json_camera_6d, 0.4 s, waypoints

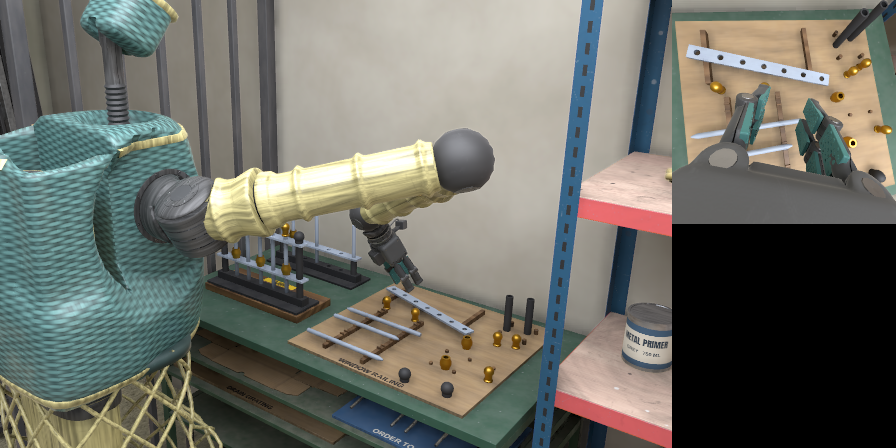R 182 139 1860, 46 72 52, 47 31 -83, 46. Base. Camera 915, 0 -94 -33
{"arm": {"position": [0.182, 0.139, 1.860], "rotation": [0.756, -0.625, 0.193, 0.465, 0.305, -0.831], "gripper": 0.046}, "base": [0.000, 0.000, 0.000]}

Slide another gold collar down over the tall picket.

{"arm": {"position": [0.243, 0.230, 1.764], "rotation": [0.766, -0.619, -0.175, 0.056, 0.335, -0.940], "gripper": 0.046}, "base": [0.000, 0.000, 0.000]}
